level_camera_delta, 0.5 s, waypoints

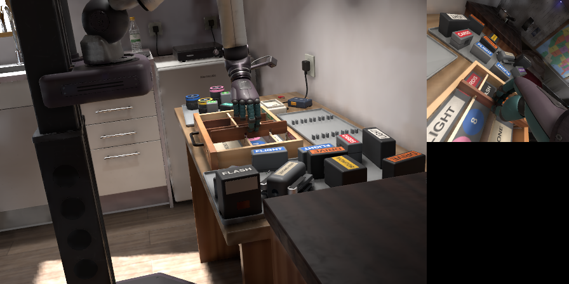R 77 361 1204, -2 100 -5, 13 -5 -99, 2, tips 15 37 125, 24 54 126, 6 54 125, -10 41 59, -21 41 53. Base. Camera 1195, -3 31 95, 100 10 0

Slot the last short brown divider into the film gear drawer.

R499526499500500499498t504527488i497487494m499487493r500501498l500501498 B500500500
